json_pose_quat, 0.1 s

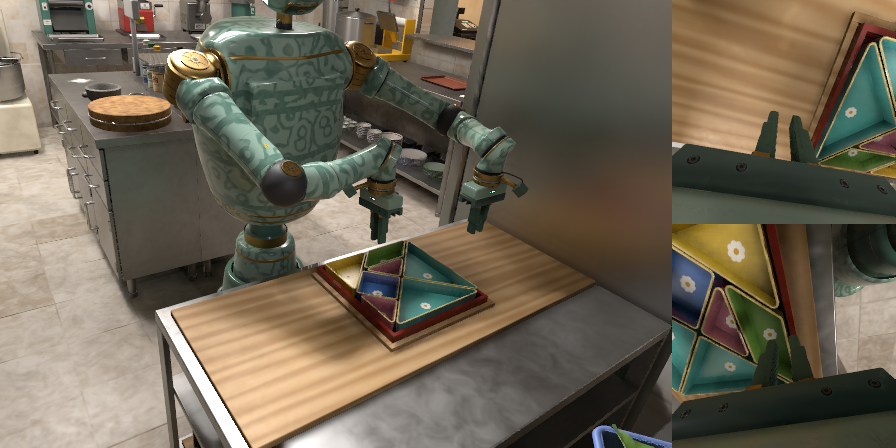R 349 91 85, 9 -1 -100, -99 13 -10, 16. L 505 270 128, 0 0 -100, -14 -99 0, 16. Base. Camera 1041 -746 681, -63 62 -47, 67 74 8
{"right": {"position": [0.349, 0.091, 0.085], "rotation": [0.032, -0.659, 0.751, -0.035], "gripper": 0.016}, "left": {"position": [0.505, 0.270, 0.128], "rotation": [0.000, 0.998, -0.069, -0.001], "gripper": 0.016}, "base": [0.000, 0.000, 0.000]}

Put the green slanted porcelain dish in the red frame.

{"right": {"position": [0.345, 0.062, 0.112], "rotation": [0.026, -0.659, 0.751, -0.029], "gripper": 0.035}, "left": {"position": [0.505, 0.270, 0.129]}}
